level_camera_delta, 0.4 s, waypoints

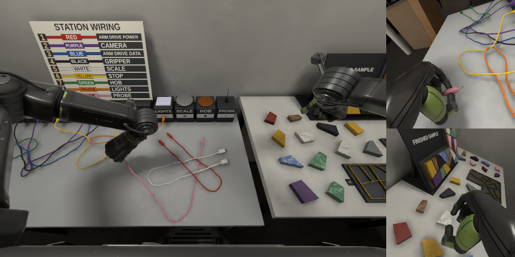R 420 390 384, -4 94 34, 100 1 9, 11, tips 17 28 106, 18 65 108, 7 43 74, -10 40 66, -22 39 59. L -276 520 298, -20 96 20, 86 7 51, 1, tips 18 -35 105, 19 -56 107, 7 -45 63, -10 -42 56, -22 -41 51. Base. Head 0 51. Camera 1415, 0 78 62, 100 0 0

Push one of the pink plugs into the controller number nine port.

R501500500t500501500i501500500m500500500r500500499l501500499 L542533627495552512499t502485492i503515491m500500500r500500500l501501501 B500500500
